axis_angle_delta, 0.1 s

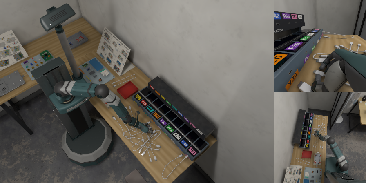R 585 419 -2, 8 68 -73, 99 -12 0, 8, tips 18 30 107, 18 63 108, 6 43 73. Base. Camera 1183 -140 1703, -46 34 -82, 63 78 -3

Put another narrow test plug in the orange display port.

position: -0.1 -0.2 -0.2; rotation: -0.23 0.94 -0.24 0.1; gripper: 0.7; thumb: -0.1 0.0 0.0; index: 0.0 0.0 0.0; middle: 0.0 0.0 0.0
